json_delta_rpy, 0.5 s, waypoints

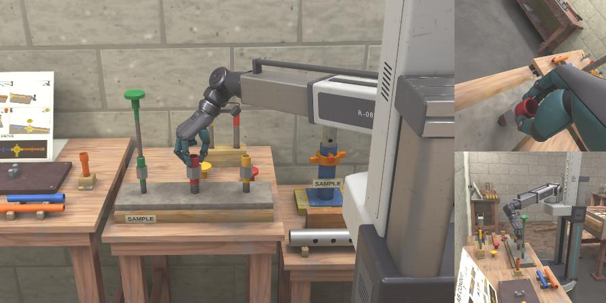R 494 551 916, 0 0 -100, -48 88 0, 23, tips 16 28 122, 24 66 123, 6 66 122, -9 31 78, -18 32 70. Base. Camera -830 449 1566, 90 1 -43, 0 -100 -2

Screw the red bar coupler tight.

{"arm": {"position": {"x": -0.4, "y": 0.8, "z": 0.1}, "rotation": {"roll": -0.1, "pitch": 0.3, "yaw": -12.9}, "grip": 0.07, "thumb": {"thumb_x": 0.8, "thumb_y": 22.0, "thumb_z": -8.0}, "index": {"index_x": -1.7, "index_y": -13.7, "index_z": -3.1}, "middle": {"middle_x": -0.5, "middle_y": -9.7, "middle_z": -3.6}, "ring": {"ring_x": 0.8, "ring_y": -1.6, "ring_z": -6.4}, "little": {"little_x": 2.3, "little_y": -2.1, "little_z": -8.1}}}
